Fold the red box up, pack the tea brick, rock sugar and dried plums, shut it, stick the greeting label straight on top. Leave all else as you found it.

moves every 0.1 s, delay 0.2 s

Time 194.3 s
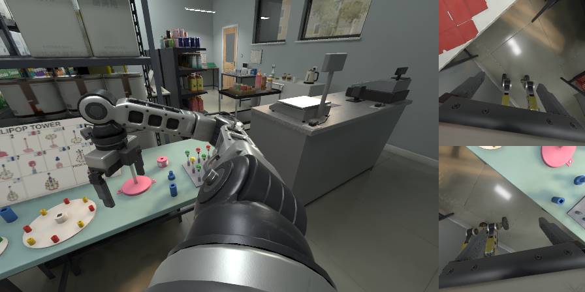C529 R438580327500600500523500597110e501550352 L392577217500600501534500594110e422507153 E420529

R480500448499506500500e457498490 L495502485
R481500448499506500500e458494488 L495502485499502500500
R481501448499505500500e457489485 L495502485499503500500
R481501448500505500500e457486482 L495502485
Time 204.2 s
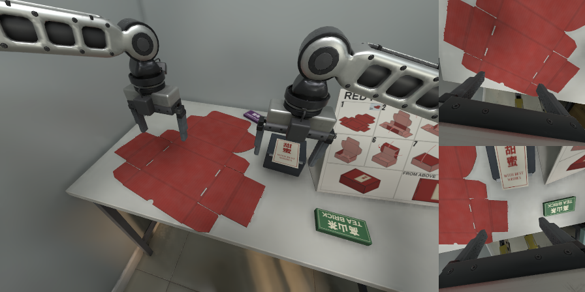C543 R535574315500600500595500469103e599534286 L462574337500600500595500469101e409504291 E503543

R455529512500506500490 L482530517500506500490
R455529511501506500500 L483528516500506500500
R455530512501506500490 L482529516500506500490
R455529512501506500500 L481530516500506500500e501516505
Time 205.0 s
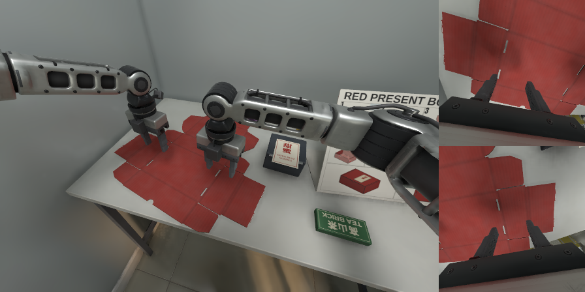C543 R497600325500600500588500452060e564546298 L447600350500600500588500453060e408519295 E503543

R490506503 L496505504
L500499500501500500500
hold
hold
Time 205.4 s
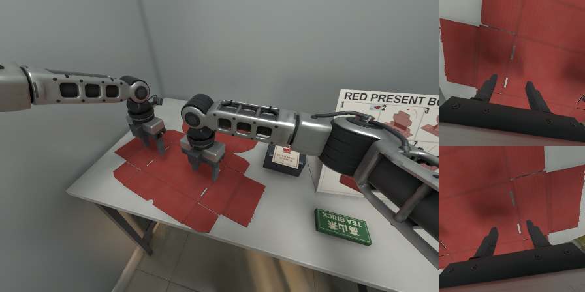C543 R490604326500600499586499449060e556548298 L444604353500600500586500450060e409523296 E503543

R498514493500499500500 L498514492500499500500
R497528487500498500500 L496528485
R498530490e499512497 L496530487500499500500
R499521497 L499520496
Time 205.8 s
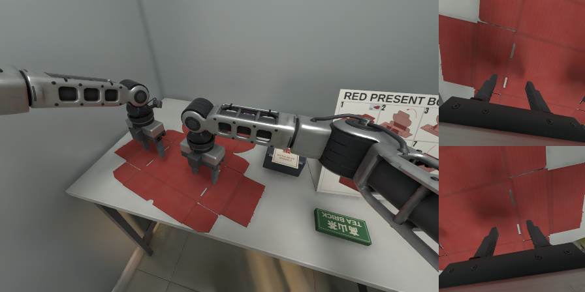C543 R489610324500600500587499450060e556551297 L443610350500600500587500450060e407525295 E503543

R500510500 L500511500
hold
R500503499500500500500
hold
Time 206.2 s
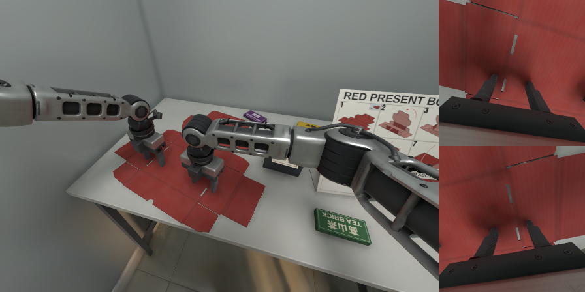C543 R489615323500600500587500451060e555553297 L443615349500600500587500451060e407527296 E503543

hold
R503503498499497500500 L500503493500497500500
R506504496499494500500 L501504486500494500500e490502494
R508504495500493500500 L501504482499493500500e489503493
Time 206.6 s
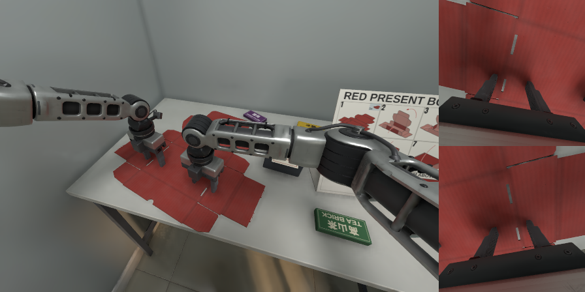C543 R489615323500600500588500452060e556553297 L443615348500600501588500452060e407527295 E503543

R508504494500493500500 L501504482499493500500
R508504495500493500500 L500504482499493500500
R508504495500493500500 L500504481499493500500
R508504495500492500500 L501504481499492500500
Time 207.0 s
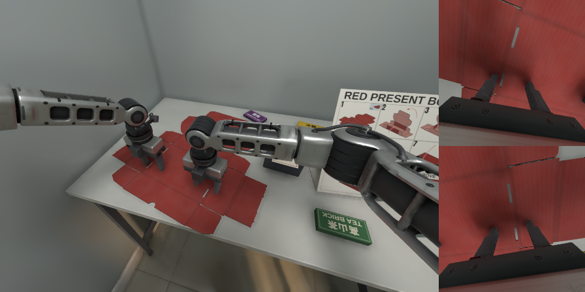C543 R492615321500600500592500461060e559553297 L444615342500600501592500461060e402526292 E503543

R508504496500492500500 L501504481499492500500
R508504496500493500500 L501504481498493500500
R507504496500493500500 L502504481498493500500
R507504496500492500500 L502504481499493500500e491506493
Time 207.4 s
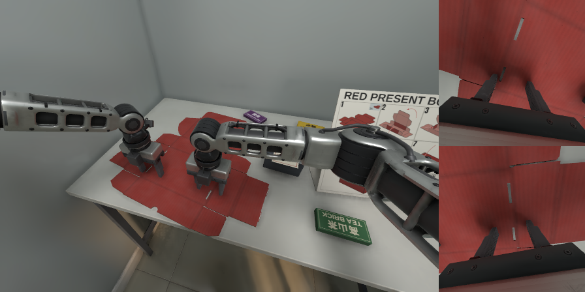C543 R494615319500600500595500470059e562553297 L444615335500600501596500470060e399526290 E503543

R507504497500493500500 L501504482499493500500e491508493
R505504498500496500500 L500504488
L500504494499498500500
hold
